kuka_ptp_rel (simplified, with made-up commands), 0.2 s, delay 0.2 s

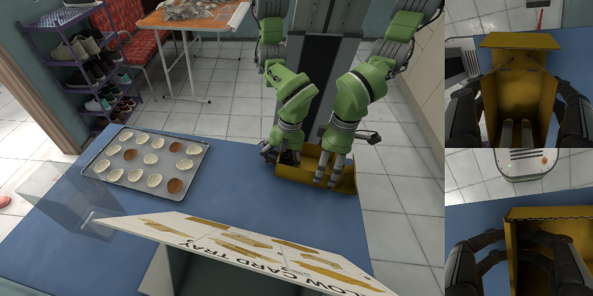R joints -17 -6 23 91 128 137 60, 433 -90 8, 0 -1 -100, 9 100 0, 2, tips 19 -16 128, 18 2 126, -18 2 127, -18 -16 128. L joints -25 -10 46 71 128 138 -32, 444 31 46, 0 0 -100, 100 -8 0, 110, tips 19 63 149, 18 -64 150, -18 -64 149, -18 62 148. Torso joints 713. Base. Camera 902 -126 555, -65 -21 -73, -26 96 -5

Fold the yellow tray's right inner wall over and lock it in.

R: PTP_REL {A1 0.02, A2 0.31, A3 -0.74, A4 -0.24, A5 0.83, A6 -1.17, A7 0.81}
R: GRIP(0.0)
L: PTP_REL {A1 0.02, A2 0.08, A3 -0.04, A4 -0.07, A5 0.03, A6 -0.02, A7 0.00}
L: GRIP(106.8)
